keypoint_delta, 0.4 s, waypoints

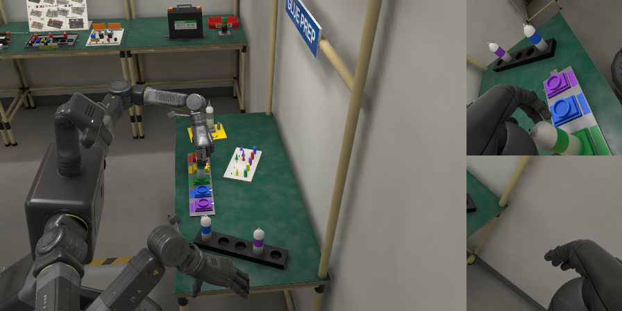R -35 875 638, 0 100 0, 98 0 20, 96, tips 15 -12 123, 21 106 124, 4 106 125, -13 107 122, -28 104 102. L -132 1028 1358, 0 100 0, -26 0 96, 44, tips 15 -17 124, 24 -76 125, 7 -76 125, -10 -40 66, -21 -39 59. Base. Camera 1898, 0 60 80, 100 0 0

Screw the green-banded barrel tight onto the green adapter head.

R500500500 L500500499458499470545499530t500500500i500499500m500500500r500500500l499500500 B500500500
